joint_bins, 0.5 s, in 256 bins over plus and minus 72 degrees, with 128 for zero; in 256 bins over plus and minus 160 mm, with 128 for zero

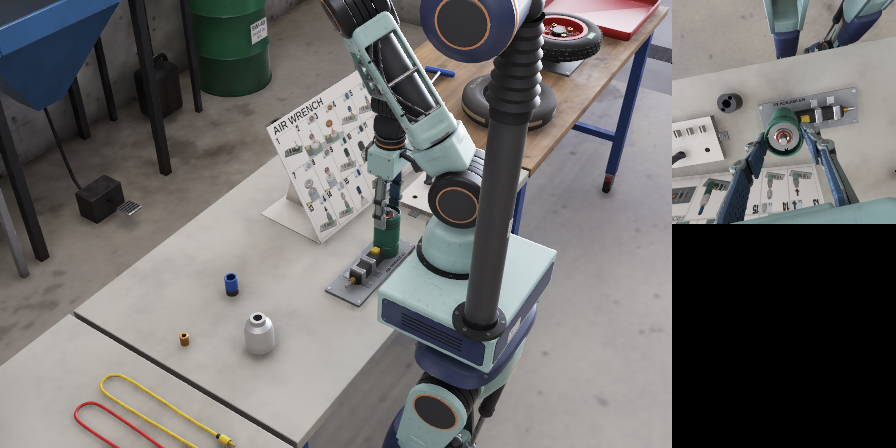R joints -13 33 -53 140 57 32 88, 283 -178 944, 0 0 -100, -8 100 0, 57. Torso joints 447. Base. Camera -408 1020 2029, 44 -64 -63, -83 -56 -1

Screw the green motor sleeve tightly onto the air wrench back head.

129 127 130 128 126 127 122 130 128 128 128 128
